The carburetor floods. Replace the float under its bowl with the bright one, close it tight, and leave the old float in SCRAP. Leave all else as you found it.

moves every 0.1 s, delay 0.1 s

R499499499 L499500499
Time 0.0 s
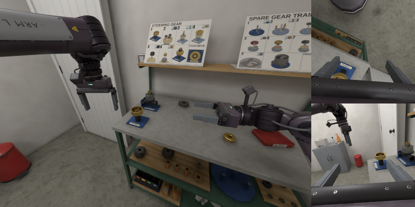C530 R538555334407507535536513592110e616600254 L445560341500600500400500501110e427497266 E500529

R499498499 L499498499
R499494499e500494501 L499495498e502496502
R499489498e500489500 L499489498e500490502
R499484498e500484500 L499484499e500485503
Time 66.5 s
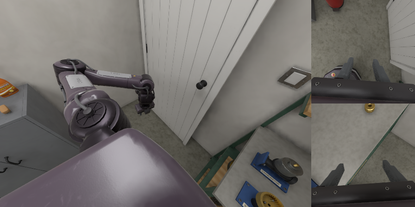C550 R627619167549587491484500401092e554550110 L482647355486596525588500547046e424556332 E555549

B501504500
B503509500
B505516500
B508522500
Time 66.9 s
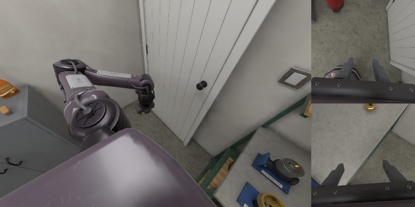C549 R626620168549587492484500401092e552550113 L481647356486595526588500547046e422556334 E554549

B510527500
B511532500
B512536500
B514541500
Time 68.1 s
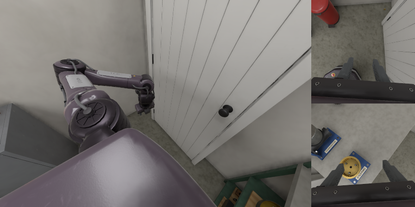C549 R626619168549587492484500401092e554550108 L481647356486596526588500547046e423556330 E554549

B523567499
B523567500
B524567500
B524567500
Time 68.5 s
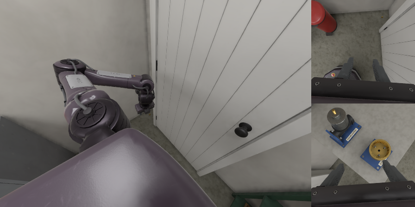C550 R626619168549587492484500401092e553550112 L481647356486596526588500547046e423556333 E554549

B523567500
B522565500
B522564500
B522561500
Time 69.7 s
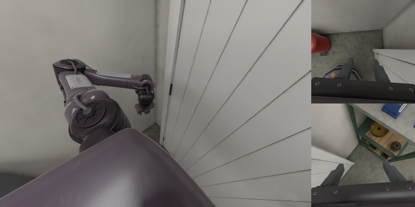C550 R626619167549587492484500401092e553550111 L481647355486596526588500547046e423556333 E554549

B509525500
B507520501
B505514500
B503509500
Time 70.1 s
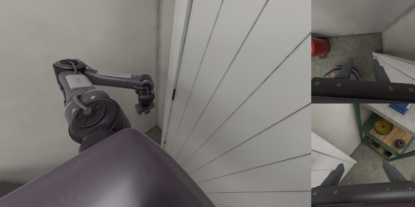C550 R626619167549587492484500401092e553550110 L481647355486596525588500547046e423556332 E554549

hold
hold
hold
hold
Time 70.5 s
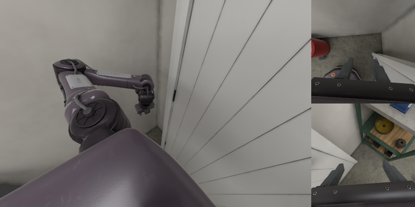C550 R626619168549587492484500401092e553550112 L481647356486596526588500547046e422556333 E554549

hold
hold
hold
hold
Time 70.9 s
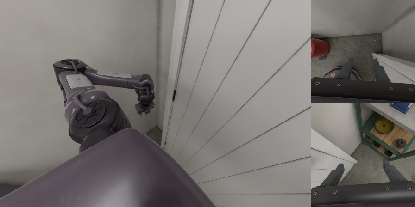C550 R626619168549587492484500401092e553550112 L481647356486596526588500547046e422556333 E554549

hold
R499500499 L499500499
R499503499 L499503500
R499506500e501507500 L499506500e501507501
R500509500e501513500 L500509499e500512500
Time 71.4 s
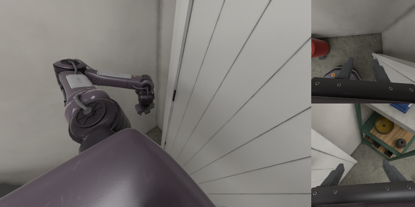C549 R626620168549587492484500401092e553549112 L481648356486596526588500547046e423556334 E554549

R499513499e501516500 L500512499e500515500
R499516499e501516500 L500515500e501516501
R499519499e501520500 L499520499e500521500
R500520500e501520500 L499521499e501520500
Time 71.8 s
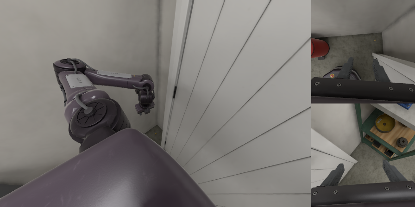C549 R626619168549587492484500401092e553548112 L481647356486596526588500547046e423554334 E554549

R499523500e501517500 L499523500e502517502
R499522499e501518500 L499522500e502518502
R499522499e500521500 L500522500e501521501
R499521499e500521500 L500520499e500521500
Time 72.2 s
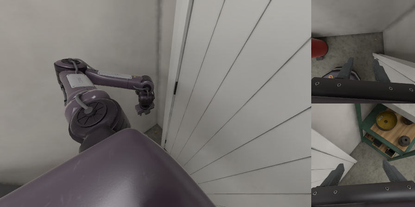C550 R626621168549587492484500401092e553550112 L481649356486596526588500547046e423556334 E554549

R499516499e501517500 L499516500e500518500
R500517499e501518500 L499518499e500518500
R499517499e501518500 L499517499e500518500
R500516500e501516500 L500515500e501516501
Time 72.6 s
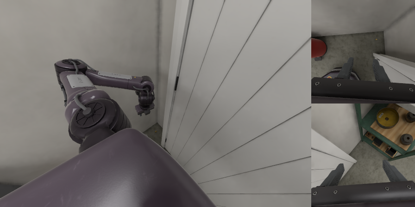C549 R626621168549587492484500401092e553549112 L481650356486596526588500547046e423555334 E554549

R499517500e501517500 L499517499e501516501
R499516499e501518500 L499516499e500518500
R499520499e500520500 L499520500e500520500
R499521499e501521500 L499521500e501521500
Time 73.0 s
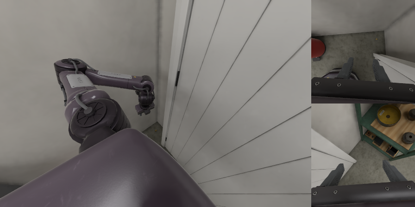C549 R626620168549587492484500401092e553548112 L481649356486596526588500547046e423554334 E554549

R500519500e501520500 L500519500e501520501
R500518500e501519500 L500518499e500520500
R499517499e501517500 L499517499e500517500
R499517499e500517500 L499517500e501517501
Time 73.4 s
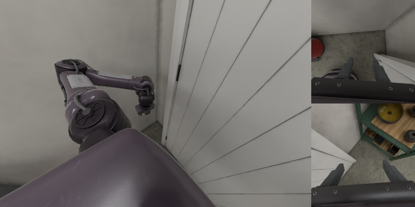C549 R626621168549587492484500401092e553549112 L481650356486596526588500547046e423555334 E554549

R499518500e500521500 L499519499e500520500
R499517500e501519500 L500517500e500519500
R500516499e501515500 L500515500e501515501
R500515499e501516500 L499515499e500516501
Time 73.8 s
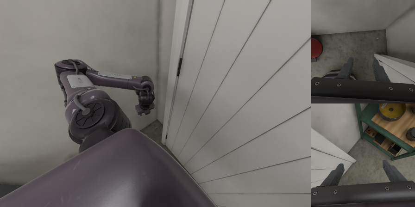C549 R626621168549587492484500401092e553550112 L481650356486596526588500547046e423556334 E554549

R499518500e501520500 L499518499e500520500
R499522500e500522500 L499521500e500522500
R499521499e500520500 L500520500e501520501
R499518499e500519500 L500519500e501519501
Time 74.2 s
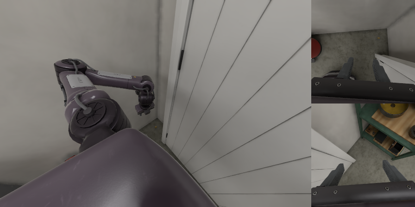C549 R626621168549587492484500401092e553549112 L481649356486596526588500547046e423555334 E554549

R499519499e501521500 L499520499e500521500
R500522500e501522500 L499522499e500522500
R500521500e501521500 L500520500e500521501
R499519499e500519500 L500519500e501519501
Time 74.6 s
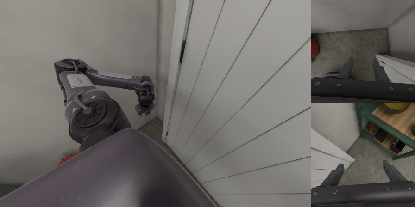C549 R626621168549587492484500401092e553550112 L481649356486596526588500547046e423556334 E554549

R499519499e500520500 L499519499e500520500
R499520500e501522500 L499520499e500522500
R500522500e501523500 L500522500e500523500
R500520500e501521500 L500520500e501521500
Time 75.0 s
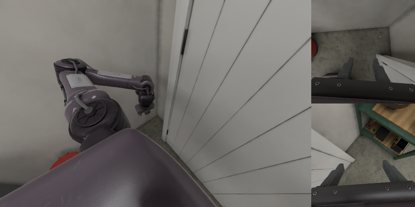C549 R626620168549587492484500401092e553548112 L481649356486596526588500547046e423554334 E554549

R499516499e500517500 L500516500e501516501
R499516499e500517500 L499517499e500516500
R499517499e501517500 L499517499e500517500
R500517500e501517500 L500516500e501517501
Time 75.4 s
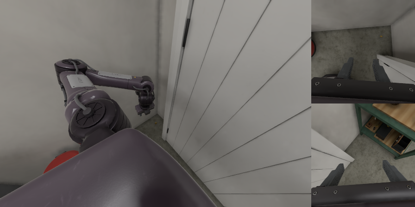C549 R626621168549587492484500401092e553550112 L481649356486596526588500547046e423556334 E554549

R500517500e501519500 L499517500e500519500
R500516500e500520500 L499516500e499521499
R499513499e500520500 L500513500e499520499
R499510499e500515500 L500510499e500514500
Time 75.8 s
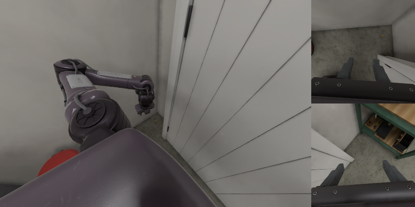C550 R626620168549587492484500401092e553549112 L481648356486596526588500547046e423555334 E554549

R500507500e501508500 L499507499e500508500
Re501503500 Le501504500
L500501500
hold
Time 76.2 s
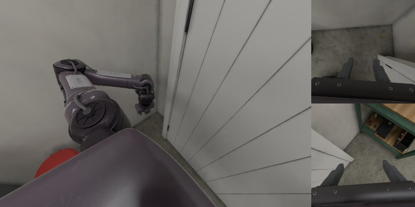C549 R626619168549587492484500401092e553550112 L481647356486596526588500547046e423556333 E554549

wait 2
R499501499 L499501500
R499504499e500503500 L499503500e500503500
R499507500e500507500 L499507499e501507500
R500510500e501511500 L500510499e501511501
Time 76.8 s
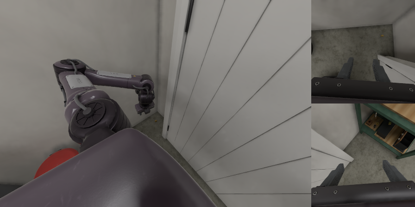C549 R626619168549587492484500401092e553550112 L481647356486596526588500547046e423556334 E554549

R500513500e501514500 L500513500e501514501
R499516500e500517500 L499516500e500517500
R499519500e500520500 L500519500e500520500
R500522499e500521500 L500522499e501520501
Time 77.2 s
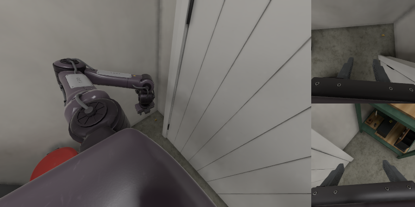C549 R626619168549587492484500401092e553551112 L481647356486596526588500547046e423557334 E554549

R500525499e500520500 L500525499e502520501
R499522500e500517500 L499522500e501518501
R499519500e500516500 L500518501e501516501
R500516499e500516500 L499516500e501516501
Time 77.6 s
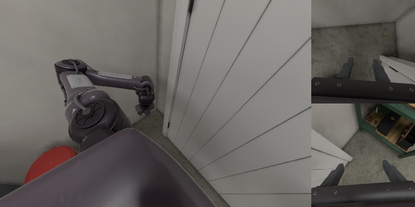C549 R626621168549587492484500401092e553550112 L481649356486596526588500547046e423556334 E554549

R500518499e500519500 L500519499e500519500
R499517500e501519500 L500518499e500519500
R500514500e501516500 L500514500e500516500
R500515500e501515500 L499515500e501515501
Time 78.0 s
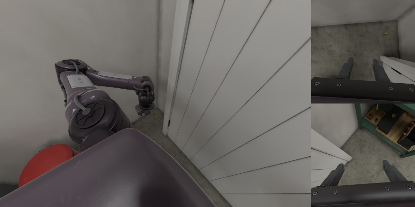C549 R626621168549587492484500401092e553550112 L481650356486596526588500547046e423556334 E554549

R499517499e500517500 L499517500e500517500
R499519500e500519500 L500519500e500519501
R499520500e500520500 L500519500e500520500
R500518500e501518500 L500517500e500519500
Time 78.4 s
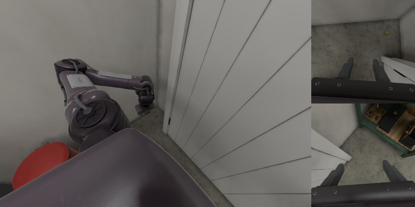C549 R626621168549587492484500401092e553550112 L481649356486596526588500547046e423556334 E554549

R500515499e500516500 L499514500e500516500
R500518499e500518500 L499518499e500517501
R499521500e500521500 L499522499e501521501
R500522500e501523500 L500522500e501523500
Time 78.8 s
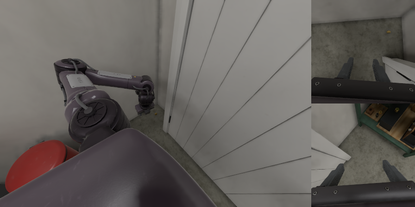C549 R626621168549587492484500401092e553549112 L481649356486596526588500548046e423556334 E554549

R500521500e500523500 L500521500e500523500
R500521500e500521500 L500521500e500522500
R499519499e500518500 L500519500e501519500
R499516499e500517500 L500516500e500516500
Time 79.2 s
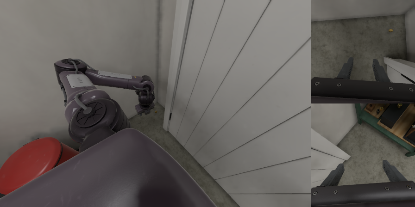C549 R626621168549587492484500401092e553551112 L481650356486596526588500547046e423557334 E554549

R500515500e500516500 L500515500e501515501
R500515500e501515500 L499515500e500515500
R500515500e501516500 L499515499e500516500
R499517500e500518500 L500517499e500518500
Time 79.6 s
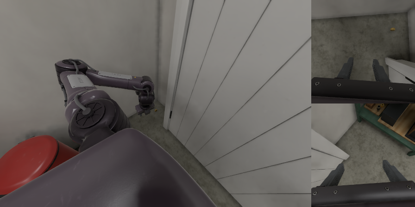C549 R626621168549587492484500401092e553550112 L481650356486596526588500547046e423556334 E554549

R499517500e500518500 L500517500e500519500
R500515499e500517500 L500515501e500517500
R500517499e501517500 L500517500e501517501
R500520500e501520500 L500520499e501520501
